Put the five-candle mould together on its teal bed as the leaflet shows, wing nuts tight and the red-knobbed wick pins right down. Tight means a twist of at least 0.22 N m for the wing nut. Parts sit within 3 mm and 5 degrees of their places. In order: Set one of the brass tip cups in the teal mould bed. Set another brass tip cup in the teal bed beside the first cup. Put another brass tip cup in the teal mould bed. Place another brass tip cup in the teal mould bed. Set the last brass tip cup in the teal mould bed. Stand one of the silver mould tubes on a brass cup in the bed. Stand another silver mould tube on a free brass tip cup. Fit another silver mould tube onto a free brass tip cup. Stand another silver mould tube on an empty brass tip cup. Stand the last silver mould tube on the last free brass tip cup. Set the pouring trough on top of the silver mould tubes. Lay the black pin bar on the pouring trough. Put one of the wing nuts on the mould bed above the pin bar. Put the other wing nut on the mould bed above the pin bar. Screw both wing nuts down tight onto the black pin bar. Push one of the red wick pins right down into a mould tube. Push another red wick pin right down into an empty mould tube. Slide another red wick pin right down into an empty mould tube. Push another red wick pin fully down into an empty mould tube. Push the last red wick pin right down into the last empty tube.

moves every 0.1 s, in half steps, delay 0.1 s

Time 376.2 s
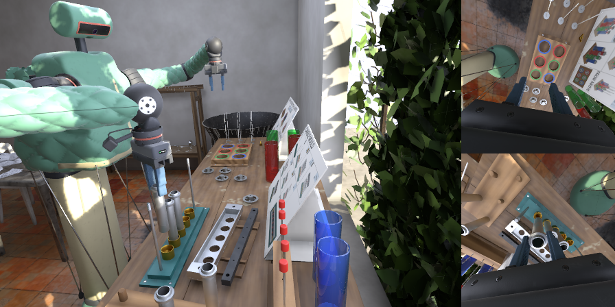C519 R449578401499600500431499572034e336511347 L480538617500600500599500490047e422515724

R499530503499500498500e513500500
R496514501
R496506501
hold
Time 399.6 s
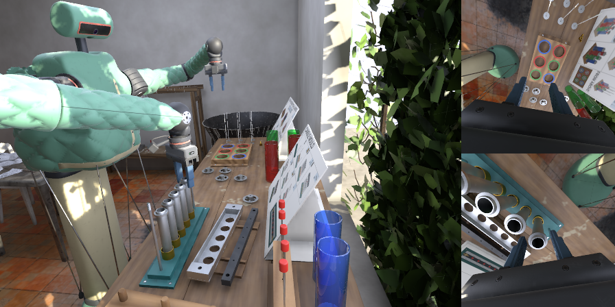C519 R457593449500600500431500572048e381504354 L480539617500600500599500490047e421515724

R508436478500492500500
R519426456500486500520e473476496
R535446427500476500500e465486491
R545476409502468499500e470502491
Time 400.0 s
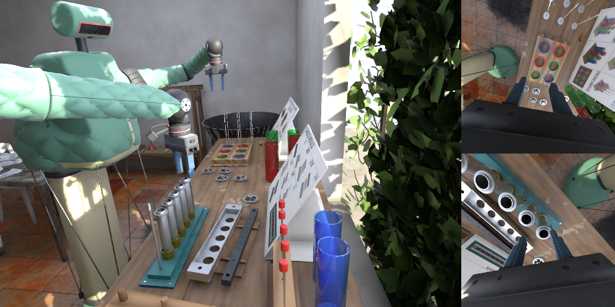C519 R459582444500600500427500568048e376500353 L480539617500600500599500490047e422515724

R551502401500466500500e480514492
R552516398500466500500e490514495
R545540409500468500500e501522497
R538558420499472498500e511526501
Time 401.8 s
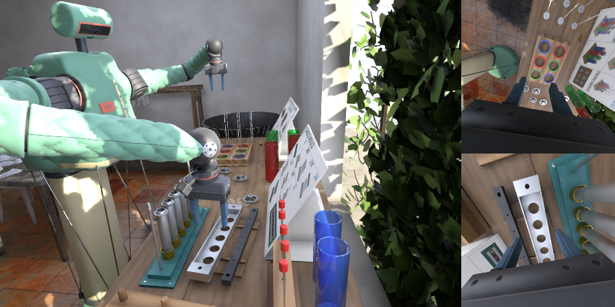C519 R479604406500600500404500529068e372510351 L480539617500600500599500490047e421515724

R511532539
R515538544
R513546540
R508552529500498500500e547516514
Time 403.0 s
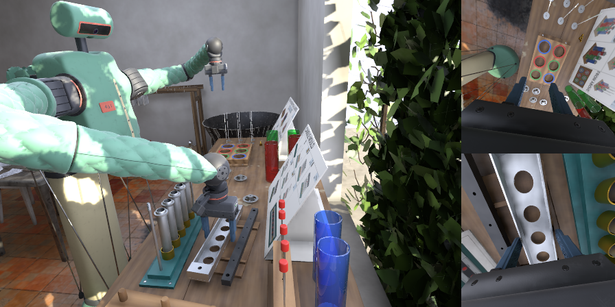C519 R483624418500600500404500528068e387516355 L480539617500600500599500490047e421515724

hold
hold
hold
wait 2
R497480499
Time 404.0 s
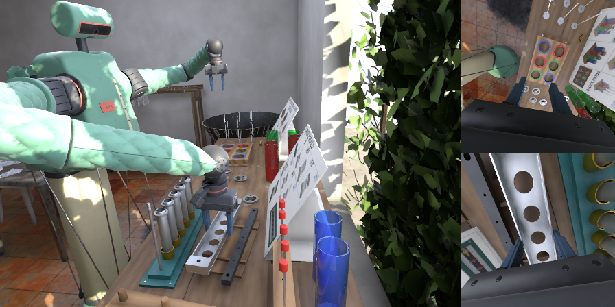C519 R483616418500600500404500528056e384514354 L480539617500600500599500489047e421515724

R465386508500496500500e461464490
R463386508500496500500e464466493
R463388508500496500500e464470493
R459388510500494500500e462472494
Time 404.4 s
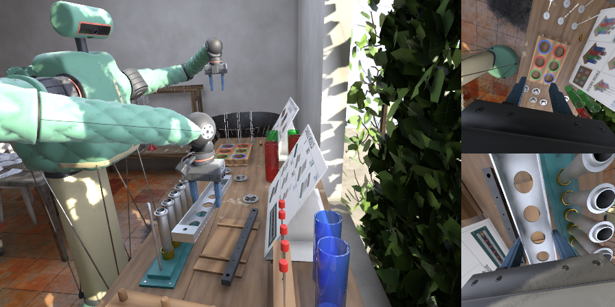C519 R476594420500600500403500526056e374506352 L480538617500600500599500490047e421515724

R451394510501494502500e460474494
R433416514501492502500e451486491
R420442519500490500500e446496491
R425472517500490500500e455504492
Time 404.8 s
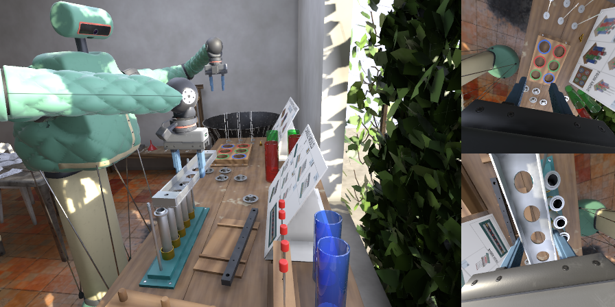C519 R465573422500600500402500521056e362501350 L480539617500600500599500489047e421515724

R441496512e471510495
R468510506501496502500e491508497
R488510502e502502499
R496504501
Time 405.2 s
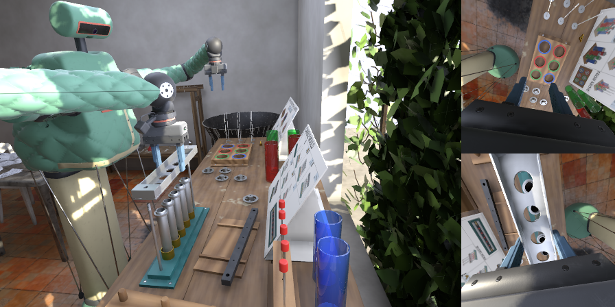C519 R453571425500600500401500516056e354503348 L480538617500600500599500490047e422515724

hold
hold
hold
hold
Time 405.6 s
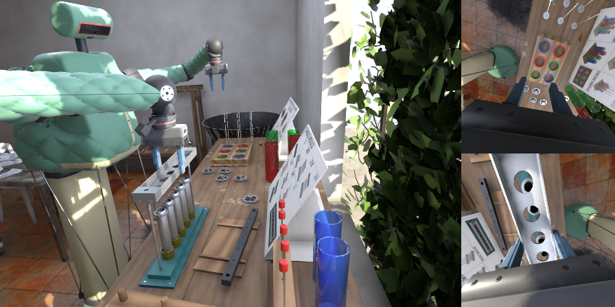C519 R453572425500600500401500515056e353503348 L480539617500600500599500489047e422515724

hold
hold
hold
R500496500
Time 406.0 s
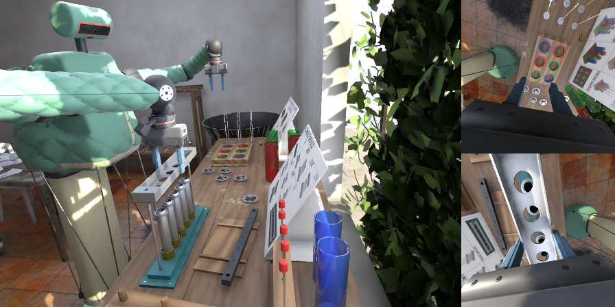C519 R453572425500600500401500515056e353503348 L480538617500600500599500490047e422515724

hold
hold
hold
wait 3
R496502501
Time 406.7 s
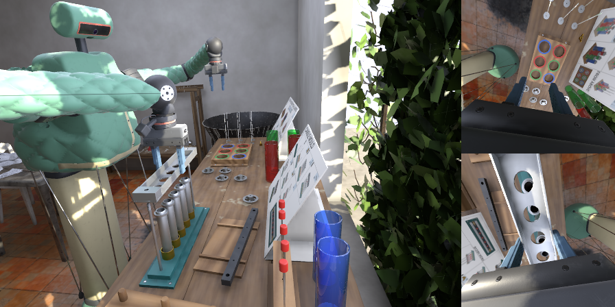C519 R453572425500600500401500515056e354503348 L480539617500600500599500490047e422515724

R496508499
R496512499
R497510499
R498508501
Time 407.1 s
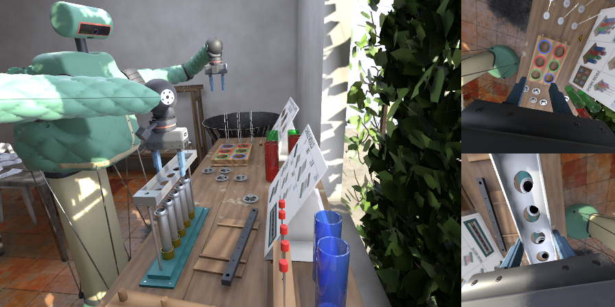C519 R453575425500600500401500515056e354504348 L480539617500600500599500490047e422515724

R498504501
hold
R497496499
hold
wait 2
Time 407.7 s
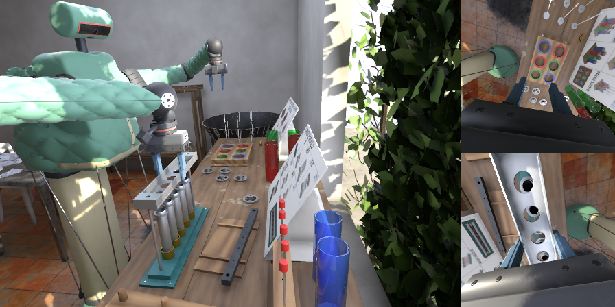C519 R453577425500600500401500516056e354504348 L480539617500600500599500490047e422515724

R498510501
R498524501
R497534499
R497534499
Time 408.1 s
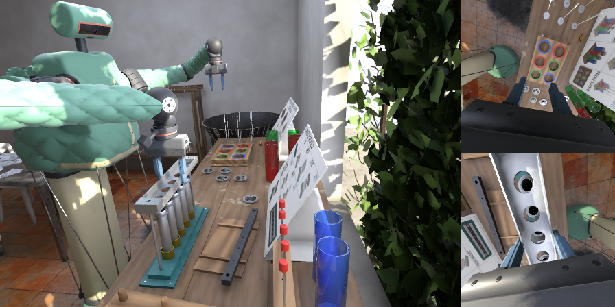C519 R453581425500600500401500516056e355505348 L480539617500600500599500490047e422515724

R497530499e513504500
R498524501e513500500
R498514501
R498508501
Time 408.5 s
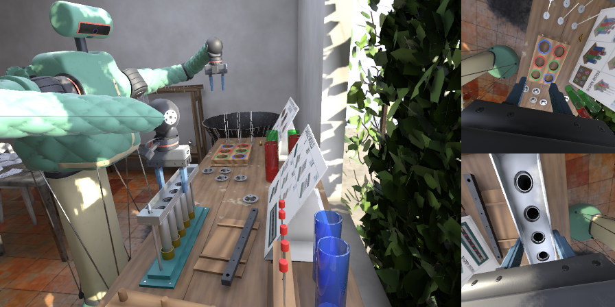C519 R453588425500600500401500516056e356507348 L480538617500600500599500490047e422515724

R498504501
hold
hold
R497502499500500500514
hold
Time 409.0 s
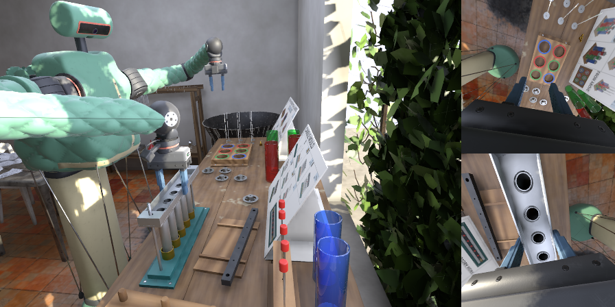C519 R453589425500600500401500516056e356507348 L480539617500600500599500490047e422515724

hold
hold
hold
hold
hold
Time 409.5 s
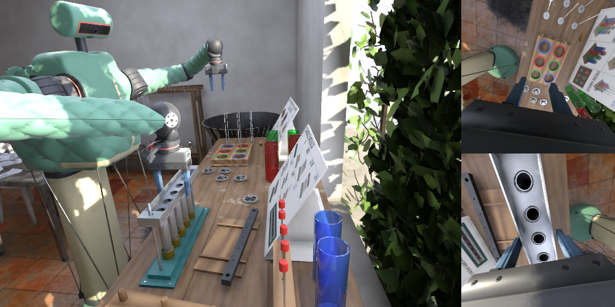C519 R453589425500600500401500516070e356507348 L480539617500600500599500490047e422515724

hold
hold
R496496499
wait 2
R498498501
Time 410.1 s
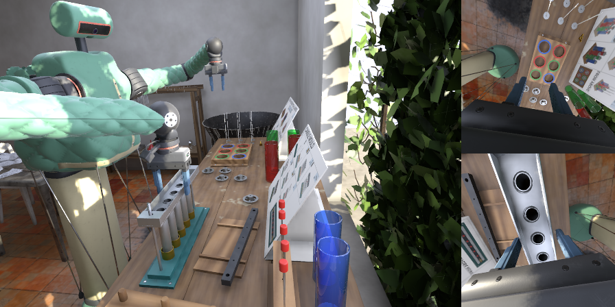C519 R453589425500600500401500516070e356507348 L480539617500600500599500490047e422515724

hold
R498488501
R497472499
R503448495
R514420491500502500500
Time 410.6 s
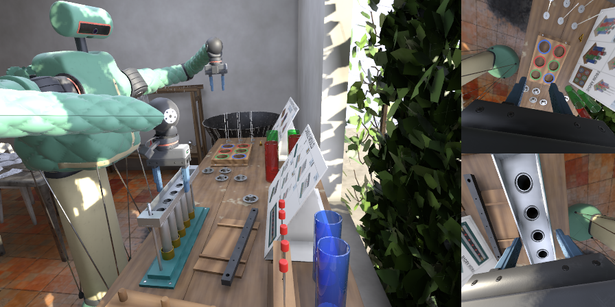C519 R453585425499600500401500516070e356507348 L480539617500600500599500490047e422515724

R535420480500504500470e519468506
R564444466500506500500e539472508
R583476453500508500500e554480511
R589508451500508500500e563492513
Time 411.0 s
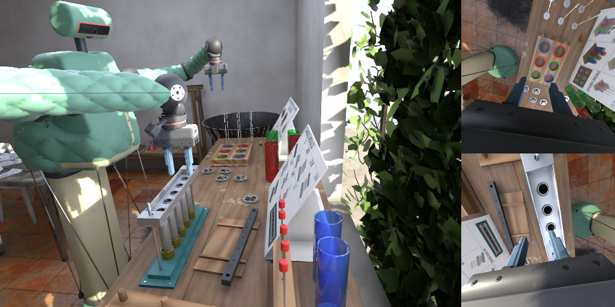C519 R463572419500600500402500519040e358502349 L480538617500600500599500490047e422515724

R583536453499508498500e563502513
R574558456499508498500e563510512
R565574461499506498500e563518512
R558584466499506498500e564522514
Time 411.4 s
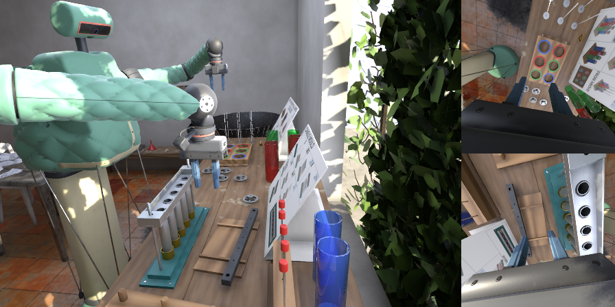C519 R481581410499600500403499525040e369502351 L480539617500600500599500489047e422515724

R553582470499506498500e559526514
R549580471e558530514
R539570476499504498500e551524514
R526556483
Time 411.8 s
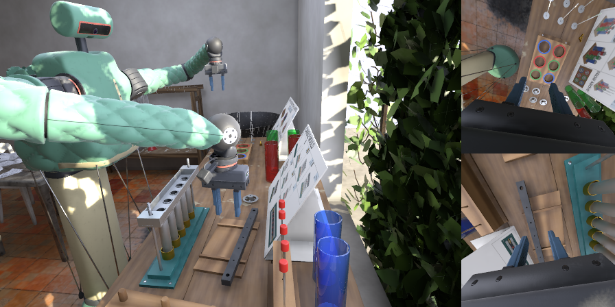C519 R493598403499600500404499528040e380506353 L480539617500600500599500490047e421515724

R514536491
R503522497
R499508498
R497502499
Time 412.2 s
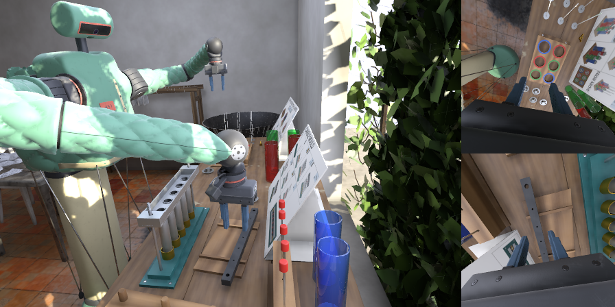C519 R496605402500600500404500529040e385509355 L480539617500600500599500490047e421515724

hold
hold
hold
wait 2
R501508510
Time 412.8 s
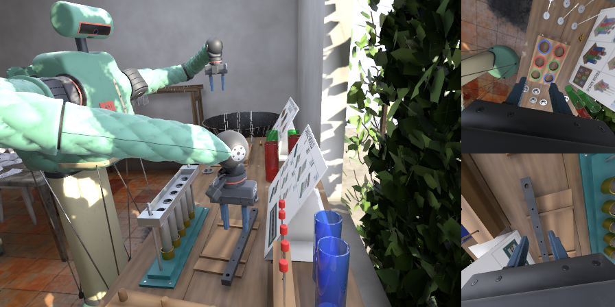C519 R496606402500600500404500529040e385510355 L480539617500600500599500490047e421515724

R506518523
R510530537
R514536542
R514544542
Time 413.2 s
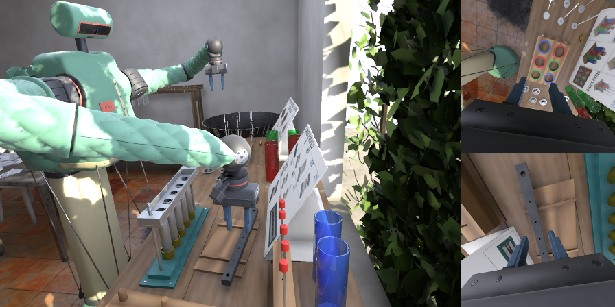C519 R498611407500600500404500529040e389511356 L480539617500600500599500490047e421515724

R509548533e547518520
R504544518
R499538503
R497526499
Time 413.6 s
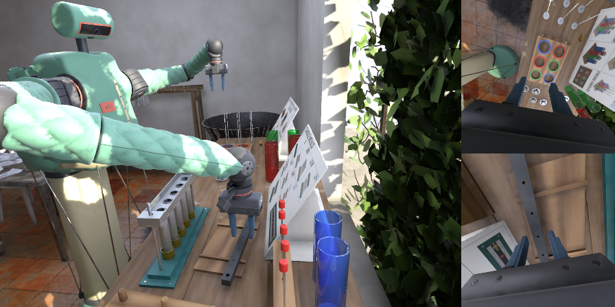C519 R500621413500600500404500529040e396514359 L480539617500600500599500489047e421515724

R497514499
R498504501
hold
R497498499
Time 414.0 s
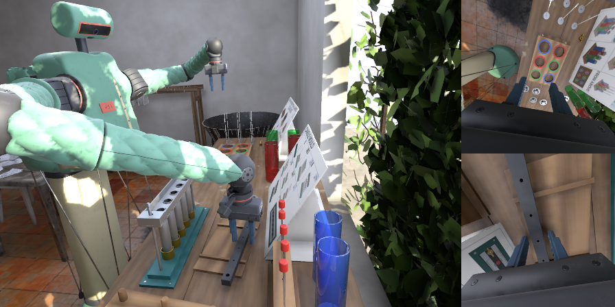C519 R500624413500600500404500529040e397517360 L480539617500600500599500490047e421515724

R497498499500498500471
hold
hold
hold
hold
